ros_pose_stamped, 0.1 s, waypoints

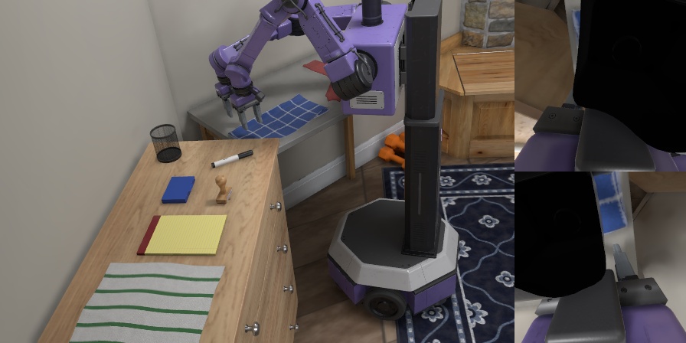R 555 86 141, -6 -6 -100, 66 75 -8, 47. L 467 162 139, -5 -5 -100, -66 -75 7, 47. Base. Camera -235 1681 1093, 35 -74 -57, -93 -33 -14
right_pose: {position: {x: 0.5552, y: 0.0861, z: 0.1405}, orientation: {x: -0.353, y: -0.935, z: 0.038, w: 0.015}}
right_gripper: {position: 0.0467}
left_pose: {position: {x: 0.4670, y: 0.1618, z: 0.1391}, orientation: {x: 0.936, y: -0.350, z: -0.015, w: 0.032}}
left_gripper: {position: 0.0472}
base: {forward: 0.0000, left: 0.0000, turn_left: 0.000}

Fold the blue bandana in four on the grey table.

right_pose: {position: {x: 0.5549, y: 0.0850, z: 0.1414}, orientation: {x: -0.357, y: -0.933, z: 0.038, w: 0.014}}
left_pose: {position: {x: 0.4672, y: 0.1615, z: 0.1399}, orientation: {x: 0.934, y: -0.356, z: -0.015, w: 0.032}}
base: {forward: 0.0081, left: 0.0006, turn_left: 0.096}
